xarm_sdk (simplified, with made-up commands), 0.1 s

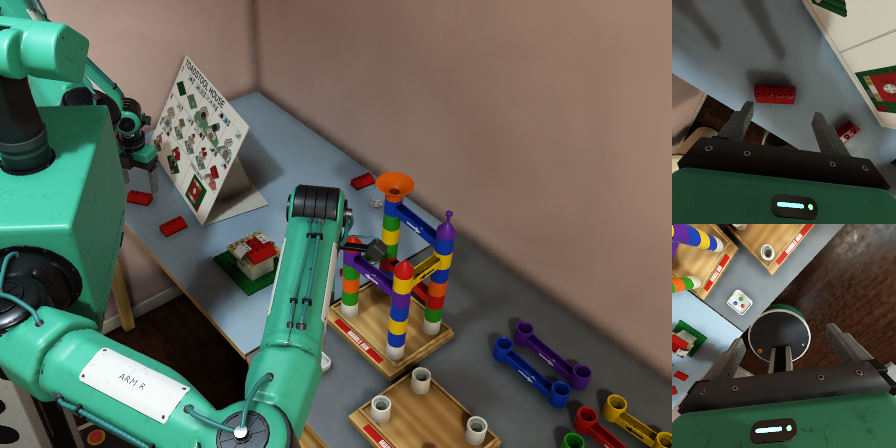R 484 -129 368, 0 0 -100, 0 -100 0, 110. L 60 622 67, 0 -1 -100, 89 -45 0, 79. Base. Camera 436 -921 1234, 7 75 -65, 100 -8 2
right.set_servo_cartesian([484.0, -129.4, 368.3, 179.9, 0.2, 0.0])
right.set_gripper_position(850)
left.set_servo_cartesian([60.4, 621.6, 67.3, 179.9, 0.4, 63.1])
left.set_gripper_position(613)
base.move(0.0, 0.0, 0.0)

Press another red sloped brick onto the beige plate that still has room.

right.set_servo_cartesian([484.2, -129.5, 368.4, 179.9, 0.2, -0.1])
left.set_servo_cartesian([49.4, 633.1, 56.9, 179.9, 0.0, 69.0])
